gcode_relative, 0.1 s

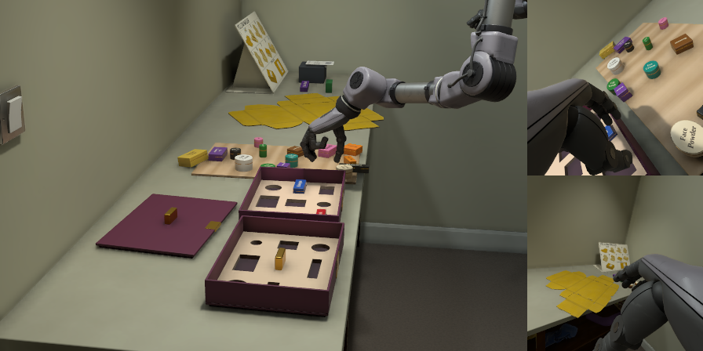R 432 -227 334, 38 42 -82, 92 -14 36, 96, tips 15 -12 123, 26 105 124, 5 106 125, -16 106 122, -40 102 103. L 378 424 84, -1 -1 -100, -82 -57 2, 46, tips 15 -16 124, 23 -78 125, 5 -77 125, -11 -40 66, -27 -38 60. Base. Camera -1012 1609 676, 77 -55 -33, -58 -81 0

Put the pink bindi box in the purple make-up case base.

T2 G91 G1 X17.7 Y-16.1 Z0.0 A-0.1 B0.1 C-1.1 S45.7
